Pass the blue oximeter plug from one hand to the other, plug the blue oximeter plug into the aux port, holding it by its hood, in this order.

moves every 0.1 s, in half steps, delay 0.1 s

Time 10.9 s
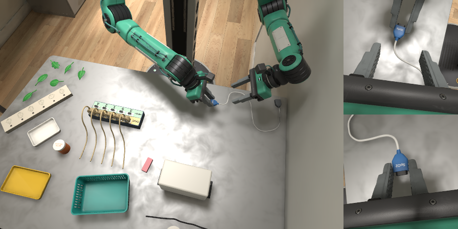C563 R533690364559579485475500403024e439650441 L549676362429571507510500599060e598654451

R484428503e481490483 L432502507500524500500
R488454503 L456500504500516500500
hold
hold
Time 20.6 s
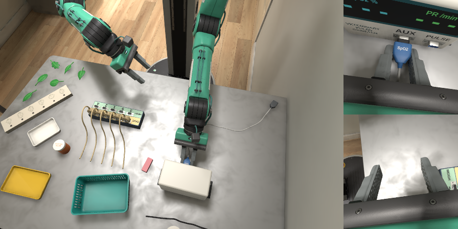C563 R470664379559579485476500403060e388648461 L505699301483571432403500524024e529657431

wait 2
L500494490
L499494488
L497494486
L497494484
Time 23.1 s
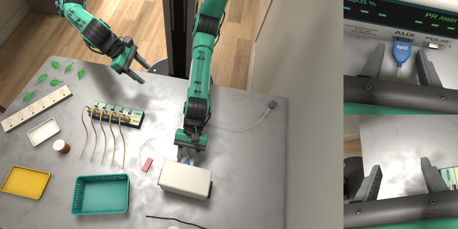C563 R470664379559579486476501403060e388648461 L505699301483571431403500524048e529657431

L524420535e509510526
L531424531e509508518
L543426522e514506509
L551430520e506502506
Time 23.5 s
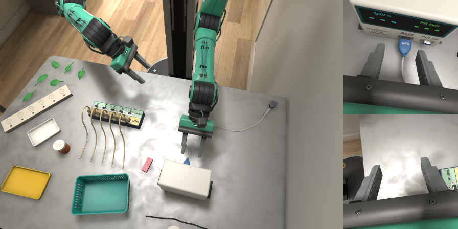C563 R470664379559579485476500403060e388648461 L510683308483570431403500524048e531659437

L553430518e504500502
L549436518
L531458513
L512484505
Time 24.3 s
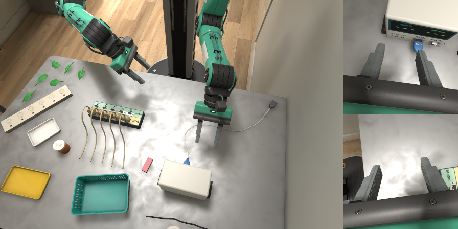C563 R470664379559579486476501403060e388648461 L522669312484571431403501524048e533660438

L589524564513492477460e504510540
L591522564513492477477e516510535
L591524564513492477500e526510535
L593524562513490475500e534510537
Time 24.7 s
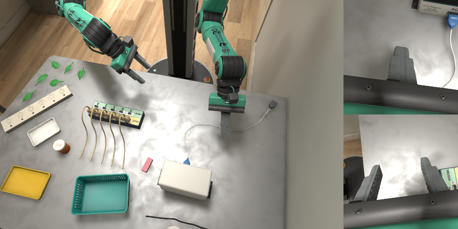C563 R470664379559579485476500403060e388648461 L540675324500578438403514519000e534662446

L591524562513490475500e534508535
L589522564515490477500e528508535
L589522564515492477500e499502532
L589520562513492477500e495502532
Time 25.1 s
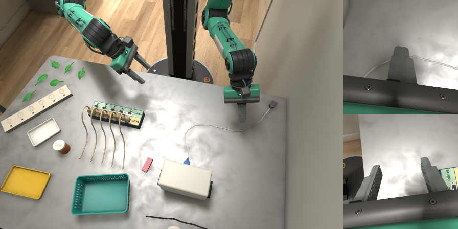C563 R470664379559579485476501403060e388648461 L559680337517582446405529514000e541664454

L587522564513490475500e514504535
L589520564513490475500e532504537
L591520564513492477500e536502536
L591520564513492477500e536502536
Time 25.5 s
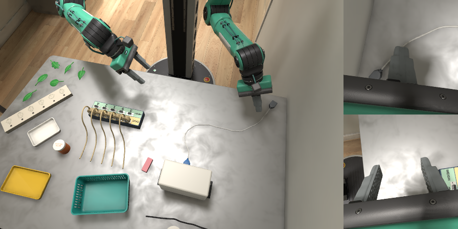C563 R470664379559579485476501403060e388648460 L578685350535583455411544512000e544664463

L589520564513490475500e536500534
L587518562513490477500e513498529
L579516557513492479500e491496520
L566514549511494481500
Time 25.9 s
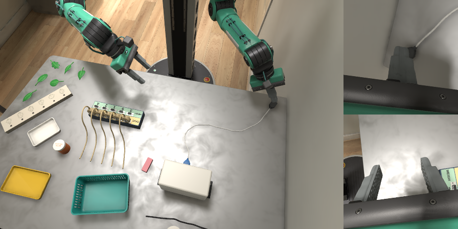C563 R470664379559579485476500403060e388648460 L597689363550580466418556511000e550664471

L537508530
L515502511502498496500
hold
hold
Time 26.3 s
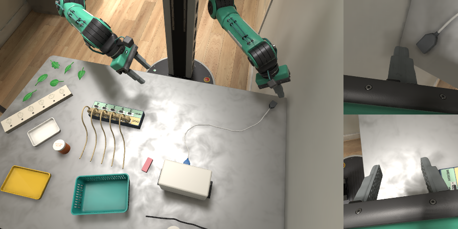C563 R470664379559579485476500403060e388648460 L603691368556577470422561512000e550664474

hold
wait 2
L498498502
hold
hold
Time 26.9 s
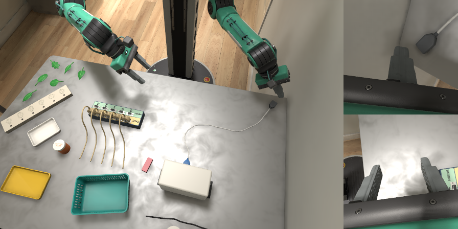C563 R470664379559579485476501403060e388648460 L603691368556577470422561512000e549664473

hold
L508514496
L515530487
L517536485
L512534489
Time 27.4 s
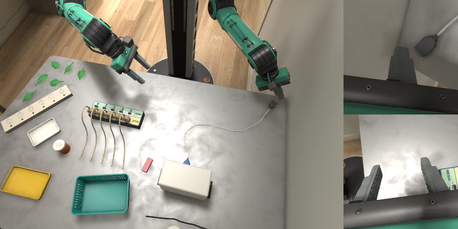C563 R470664379559579485476500403060e388648461 L604694367556577470422561512000e550664472

L504526496
L498516500e504502500
L492508504
L488504507
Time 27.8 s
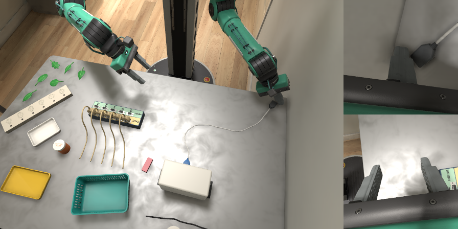C563 R470664379559579485476501403060e388648460 L606700365556577470422561512000e551664471

L484500507
L484498507
L484500507
L486500507
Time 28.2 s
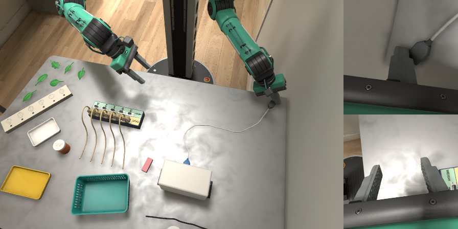C563 R470664379559579485476500403060e388648460 L603700366556577470422561512000e549664472

L488500507
L490498506
L494490504
L500476502
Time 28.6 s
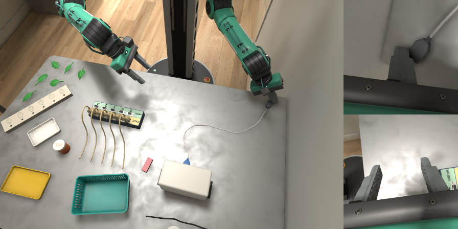C563 R470664379559579485476501403060e388648460 L600700367556577470422562512000e547664474

L502452504e506500496
L498430508e504500496
L489414513e496500494
L479406515e488500491
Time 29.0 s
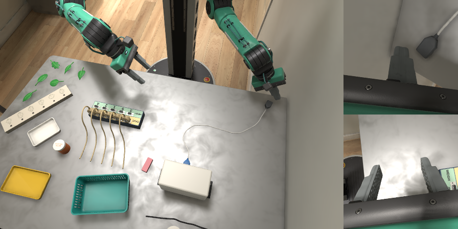C563 R470664379559579485476501403060e388648460 L600691368556577470422561512000e547664473

L477416515e485500489
L479434513e487500489
L488464507
L498486504
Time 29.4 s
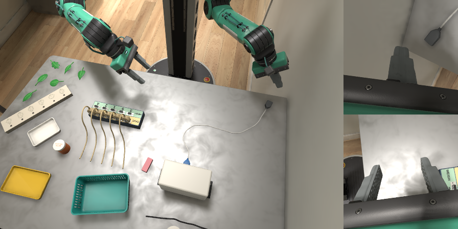C563 R470664379559579485476501403060e388648460 L596674370556577470422561512000e545664472

hold
hold
hold
hold
L500500502500500500540
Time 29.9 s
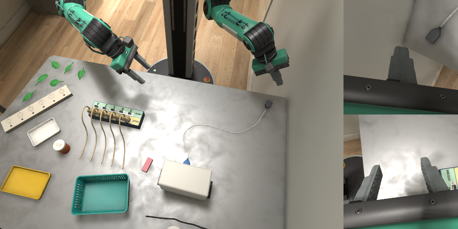C563 R470664379559579485476501403060e388648460 L595673371556577470422561512000e544664472

L500500502500500500540
L500498502500500500540
L500498502500500500523
hold
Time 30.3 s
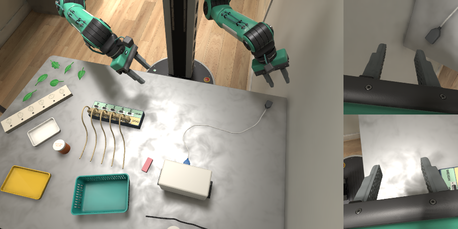C563 R470664379559579485476501403060e388648460 L595673371556577471422561512048e544664472

hold
hold
hold
hold
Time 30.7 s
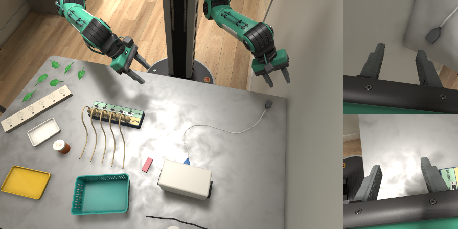C563 R470664379559579485476501403060e388648460 L595673371556577471422561512048e544664472

hold
hold
hold
hold
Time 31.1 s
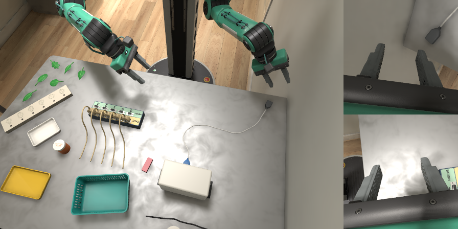C563 R470664379559579485476501403060e388648460 L595673371556577471422561512048e544664472

done
